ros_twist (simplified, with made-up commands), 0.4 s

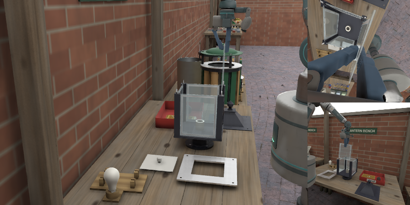R 411 -275 465, 0 7 -100, -99 -14 -1, 3. Base. Camera 169 1271 684, 34 -90 -29, -94 -35 -1

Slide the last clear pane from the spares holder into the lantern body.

twist: {linear: {x: 0.001, y: 0.001, z: -0.021}, angular: {x: 0.00, y: 0.00, z: 0.00}}
gripper: {position: 0.000}
cmd_vel: {linear: {x: 0.000, y: 0.000}, angular: {z: 0.000}}
